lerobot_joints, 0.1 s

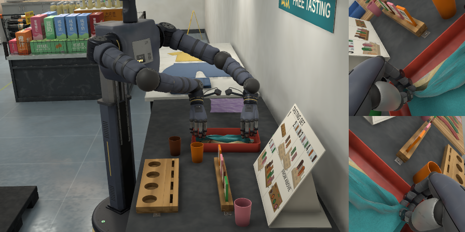R joints 76 9 -108 96 49 -100 139, 485 -32 59, 0 0 -100, 69 -73 0, 0, tips 15 42 123, 20 57 125, 3 55 125, -12 51 121, -28 53 109. L joints 64 24 -76 60 91 -50 -39, 641 75 59, 0 0 -100, -42 91 0, 0, tips 13 -46 124, 23 -55 126, 4 -58 122, -12 -50 119, -27 -65 109. Torso joints 738. Base. Camera 1495 -1416 785, -61 72 -35, 77 63 -4
{"right_j1.pos": 76.2, "right_j2.pos": 9.3, "right_j3.pos": -107.7, "right_j4.pos": 95.6, "right_j5.pos": 49.3, "right_j6.pos": -100.5, "right_j7.pos": 139.4, "right_grip.pos": 0, "right_thumb_x.pos": 15.0, "right_thumb_y.pos": 41.7, "right_thumb_z.pos": 122.8, "right_index_x.pos": 20.3, "right_index_y.pos": 57.2, "right_index_z.pos": 125.2, "right_middle_x.pos": 3.4, "right_middle_y.pos": 55.2, "right_middle_z.pos": 125.1, "right_ring_x.pos": -12.4, "right_ring_y.pos": 50.7, "right_ring_z.pos": 121.3, "right_little_x.pos": -27.9, "right_little_y.pos": 52.8, "right_little_z.pos": 109.0, "left_j1.pos": 64.5, "left_j2.pos": 23.6, "left_j3.pos": -76.3, "left_j4.pos": 60.5, "left_j5.pos": 91.0, "left_j6.pos": -50.0, "left_j7.pos": -39.1, "left_grip.pos": 0, "left_thumb_x.pos": 12.6, "left_thumb_y.pos": -45.7, "left_thumb_z.pos": 123.5, "left_index_x.pos": 22.7, "left_index_y.pos": -55.2, "left_index_z.pos": 126.5, "left_middle_x.pos": 4.1, "left_middle_y.pos": -58.0, "left_middle_z.pos": 121.6, "left_ring_x.pos": -11.6, "left_ring_y.pos": -49.9, "left_ring_z.pos": 118.6, "left_little_x.pos": -27.2, "left_little_y.pos": -65.2, "left_little_z.pos": 109.2, "t1.pos": 738.5, "forward.pos": 0.0, "left.pos": 0.0, "turn_left.pos": 0.0}

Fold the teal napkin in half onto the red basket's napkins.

{"right_j1.pos": 76.2, "right_j2.pos": 9.0, "right_j3.pos": -107.5, "right_j4.pos": 95.5, "right_j5.pos": 49.4, "right_j6.pos": -100.7, "right_j7.pos": 139.5, "right_grip.pos": 0, "right_thumb_x.pos": 16.6, "right_thumb_y.pos": 53.6, "right_thumb_z.pos": 118.2, "right_index_x.pos": 20.1, "right_index_y.pos": 48.9, "right_index_z.pos": 122.3, "right_middle_x.pos": 3.9, "right_middle_y.pos": 50.0, "right_middle_z.pos": 122.8, "right_ring_x.pos": -12.4, "right_ring_y.pos": 50.6, "right_ring_z.pos": 121.3, "right_little_x.pos": -27.9, "right_little_y.pos": 52.7, "right_little_z.pos": 109.0, "left_j1.pos": 64.8, "left_j2.pos": 24.1, "left_j3.pos": -77.0, "left_j4.pos": 61.0, "left_j5.pos": 91.5, "left_j6.pos": -49.7, "left_j7.pos": -38.9, "left_grip.pos": 0, "left_thumb_x.pos": 16.7, "left_thumb_y.pos": -61.0, "left_thumb_z.pos": 117.2, "left_index_x.pos": 20.4, "left_index_y.pos": -42.0, "left_index_z.pos": 121.3, "left_middle_x.pos": 4.7, "left_middle_y.pos": -51.8, "left_middle_z.pos": 118.8, "left_ring_x.pos": -11.6, "left_ring_y.pos": -49.8, "left_ring_z.pos": 118.6, "left_little_x.pos": -27.0, "left_little_y.pos": -65.3, "left_little_z.pos": 109.2, "t1.pos": 738.8, "forward.pos": -0.1, "left.pos": 0.0, "turn_left.pos": 0.0}
